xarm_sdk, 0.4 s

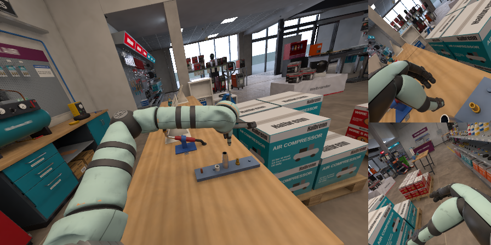R 385 -244 340, 73 58 -37, 57 -81 -14, 81, tips 13 -10 103, 18 89 104, 3 90 105. L 614 306 140, 17 2 -98, -76 -63 -15, 31, tips 13 -17 105, 20 -61 106, 5 -61 106. Base. Head 47 12. Camera 203 68 437, 59 72 -37, 71 -68 -19
right.set_servo_cartesian([384.8, -243.6, 339.8, -159.5, -67.1, 16.2])
right.set_gripper_position(850)
right.move_thumb(12.6, -10.3, 103.3)
right.move_index(17.8, 89.0, 104.3)
right.move_middle(3.4, 89.6, 105.3)
left.set_servo_cartesian([614.2, 306.0, 140.0, -171.4, -5.2, -51.3])
left.set_gripper_position(326)
left.move_thumb(13.0, -17.4, 105.0)
left.move_index(20.3, -61.0, 105.6)
left.move_middle(5.5, -60.8, 105.5)
base.move(0.0, 0.0, 0.0)
head.move(47.2, 11.8)

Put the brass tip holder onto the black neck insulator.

right.set_servo_cartesian([385.1, -244.2, 339.8, -159.5, -67.1, 16.2])
left.set_servo_cartesian([623.0, 272.4, 82.6, -179.9, -0.3, -49.8])
left.set_gripper_position(330)
left.move_thumb(13.2, -17.4, 105.0)
left.move_index(20.3, -60.7, 105.6)
left.move_middle(5.5, -60.7, 105.6)
base.move(-0.2, 0.1, 0.0)
